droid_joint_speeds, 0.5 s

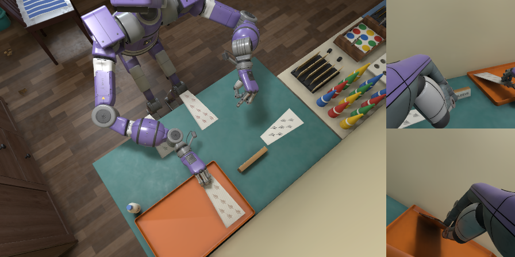R joints 97 39 -80 84 -22 -46 99, 756 -181 64, 74 -2 -67, 67 -2 74, 2, tips 14 36 125, 21 53 124, 4 54 124, -12 51 121. L joints 90 47 -42 116 49 -61 62, 601 94 190, 26 -53 -81, -95 0 -31, 0, tips 21 -44 80, 18 -48 124, 7 -44 74, -10 -40 66. Torso joints 303. Base. Camera 829 -315 1021, -28 22 -93, 60 80 1

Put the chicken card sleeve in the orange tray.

[0.01, 0.00, 0.00, 0.01, 0.04, 0.00, -0.03, 1.00, 0.001, 0.002, -0.002, 0.000, 0.000, 0.000, 0.000, 0.000, 0.000, -0.001, 0.003, 0.000, 0.00, 0.00, 0.00, 0.00, 0.00, 0.00, 0.00, 1.00, 0.000, 0.000, 0.000, 0.000, 0.000, 0.000, 0.000, 0.000, 0.000, 0.000, 0.000, 0.000, 0.000, 0.000, 0.000, 0.000]
